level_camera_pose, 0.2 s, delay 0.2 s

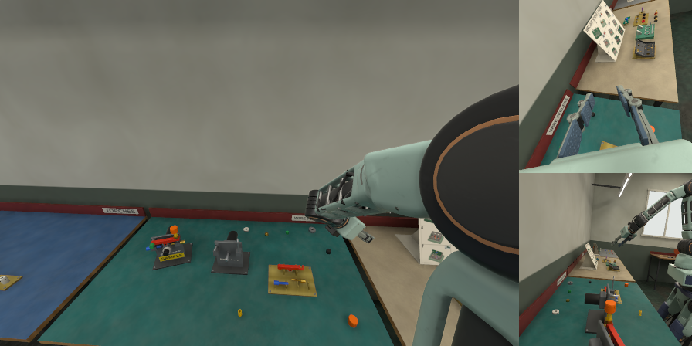R 342 436 445, 69 63 36, 39 10 -92, 53. Base. Camera 769, 0 44 90, 100 0 0
R586609361569563536539510408053 B500500500

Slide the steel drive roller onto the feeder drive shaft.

R583624380564566539546507411053
